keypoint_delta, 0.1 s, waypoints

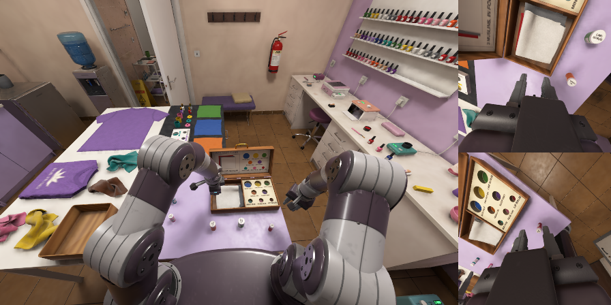R 280 668 326, -12 99 11, 75 16 -64, 34. L -68 671 409, -1 97 24, 18 23 -96, 33. Base. Camera 1668, 0 71 71, 100 0 0

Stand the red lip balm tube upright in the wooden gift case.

R469517493501507478523499491 L440501516512498474501510473 B500500500
